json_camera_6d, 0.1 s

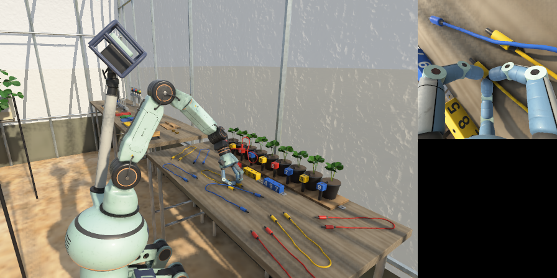R 133 212 1184, 36 91 -18, -53 36 77, 9, tips 0 -15 133, 10 6 133, -10 5 133. Base. Camera 561, -1 -95 -30
{"arm": {"position": [0.133, 0.212, 1.184], "rotation": [-0.768, 0.187, -0.612, -0.526, 0.361, 0.770], "gripper": 0.009, "thumb": [0.000, -0.015, 0.133], "index": [0.010, 0.006, 0.133], "middle": [-0.010, 0.005, 0.133]}, "base": [0.000, 0.000, 0.000]}

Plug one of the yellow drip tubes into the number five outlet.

{"arm": {"position": [0.133, 0.213, 1.184], "rotation": [-0.768, 0.185, -0.612, -0.527, 0.360, 0.770], "gripper": 0.006, "thumb": [0.000, -0.016, 0.133], "index": [0.006, 0.003, 0.133], "middle": [-0.010, 0.006, 0.133]}, "base": [0.000, 0.000, 0.000]}
